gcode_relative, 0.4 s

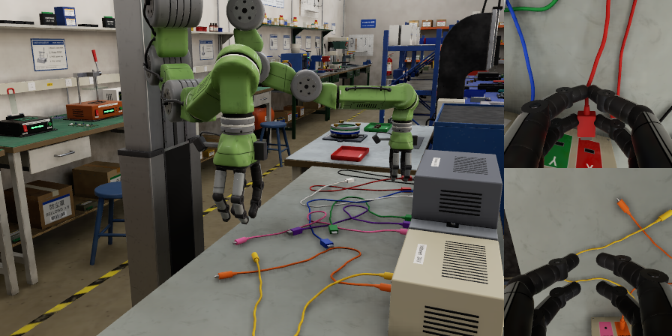R 359 -438 191, 0 0 -100, 0 100 0, 18, tips 18 -17 147, 18 17 147, -18 17 147, -18 -17 147. L 541 369 68, 1 0 -100, -29 96 0, 0, tips 18 5 147, 18 -6 147, -18 -17 146, -18 14 146. Base. Camera 723 -1170 487, -40 88 -25, 91 41 -2

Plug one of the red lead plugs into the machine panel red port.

T1 G91 G1 X0.0 Y0.0 Z0.0 A0.0 B0.0 C0.0 S17.8
T2 G91 G1 X-0.7 Y-7.7 Z1.0 A0.0 B0.0 C-0.5 S0.0
